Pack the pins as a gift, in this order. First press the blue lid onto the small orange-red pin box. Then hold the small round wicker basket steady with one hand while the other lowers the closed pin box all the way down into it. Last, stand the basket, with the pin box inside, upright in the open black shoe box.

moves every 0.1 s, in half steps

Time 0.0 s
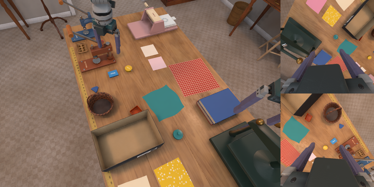C561 R469624375500600500407500537080e465564431 L582597287500600500407500537080e616537331

hold
R500502500 L500502500
R500508500e500508500 L500508500e500508500
R500518500e500518500 L500518500e500518500
R500528500e500528500 L500528500e500528500
R500534500e500536500 L500534500e500536500
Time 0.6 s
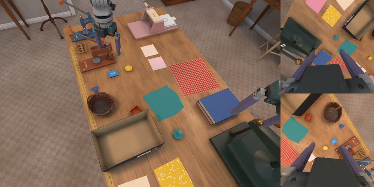C561 R469627375500600500407500537080e465567431 L582600287500600500407500537080e616540331

R500542500e500542500 L500542500e500542500
R500550500e502544501 L500550500e500546500
R500554500e503544500 L500554500e499546502
R500548500e502544501 L500550500e500544500
R500542500e500544500 L500542500e500544500
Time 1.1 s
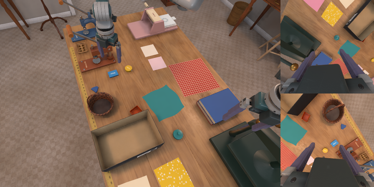C561 R469640375500600500407500537080e466579431 L582613287500600500407500537080e616552331

R500540500e499542502 L500538500e502542501
R500542500e500542500 L500542500e500542500
R500544500e500542500 L501544498e500542500
R500542500e500542500 L500542500e500542500
R500540500e500542500 L500540500e500542500
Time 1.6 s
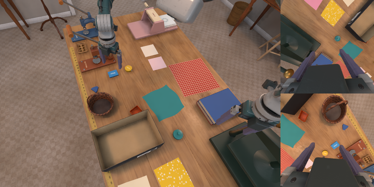C561 R469651375500600500407500537080e466590431 L582624287500600500407500537080e616563331

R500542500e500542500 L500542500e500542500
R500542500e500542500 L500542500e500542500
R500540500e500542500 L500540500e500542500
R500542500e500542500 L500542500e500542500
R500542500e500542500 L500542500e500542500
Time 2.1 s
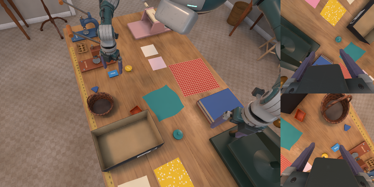C561 R469662375500600500407500537080e466601431 L582635287500600500407500537080e616574332

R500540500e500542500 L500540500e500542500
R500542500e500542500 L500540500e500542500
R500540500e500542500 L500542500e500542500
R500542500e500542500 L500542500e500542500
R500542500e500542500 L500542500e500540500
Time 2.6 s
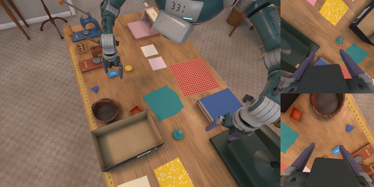C561 R469673375500600500407500537080e466612431 L582646287500600500407500537080e616585332

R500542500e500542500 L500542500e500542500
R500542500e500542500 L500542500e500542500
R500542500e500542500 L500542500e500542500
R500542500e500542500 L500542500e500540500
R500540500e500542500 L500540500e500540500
